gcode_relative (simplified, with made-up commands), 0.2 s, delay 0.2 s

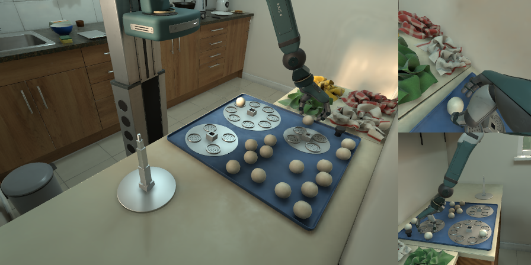R 697 111 51, 0 10 -99, 100 0 0, 49, tips 15 14 124, 21 78 125, 4 78 125. Base. Camera 701 -770 494, -40 70 -59, 85 52 3

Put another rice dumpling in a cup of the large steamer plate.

G91 G1 X-0.6 Y0.2 Z-7.2 A0.0 B0.0 C0.0 S38.4
M100 (thumb) 0.0 1.3 0.0
M100 (index) 0.0 -1.2 0.0
M100 (middle) 0.0 -1.6 0.0
